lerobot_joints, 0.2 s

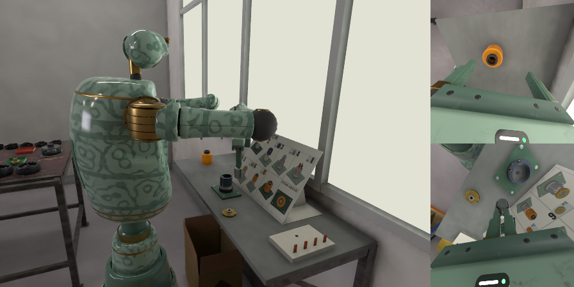R joints 92 21 -93 101 -127 106 -99, 432 -51 1028, 0 -1 -100, 57 82 -1, 9. L joints 70 60 -61 84 116 -118 -48, 499 422 1019, 0 0 -100, 95 -31 0, 110. Torso joints 389. Base. Camera -45 -941 1404, 37 89 -28, 92 -38 1
{"right_j1.pos": 92.0, "right_j2.pos": 21.2, "right_j3.pos": -92.6, "right_j4.pos": 100.7, "right_j5.pos": -127.0, "right_j6.pos": 105.9, "right_j7.pos": -99.4, "right_grip.pos": 9, "left_j1.pos": 69.7, "left_j2.pos": 59.6, "left_j3.pos": -60.9, "left_j4.pos": 84.2, "left_j5.pos": 116.5, "left_j6.pos": -117.5, "left_j7.pos": -47.7, "left_grip.pos": 100, "t1.pos": 389.1, "forward.pos": 0.0, "left.pos": 0.0, "turn_left.pos": 0.0}

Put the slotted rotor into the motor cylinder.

{"right_j1.pos": 92.4, "right_j2.pos": 11.7, "right_j3.pos": -91.5, "right_j4.pos": 95.5, "right_j5.pos": -127.2, "right_j6.pos": 107.8, "right_j7.pos": -99.6, "right_grip.pos": 0, "left_j1.pos": 69.8, "left_j2.pos": 59.7, "left_j3.pos": -60.8, "left_j4.pos": 84.3, "left_j5.pos": 116.7, "left_j6.pos": -117.6, "left_j7.pos": -47.6, "left_grip.pos": 100, "t1.pos": 388.2, "forward.pos": -0.1, "left.pos": 0.0, "turn_left.pos": 0.0}
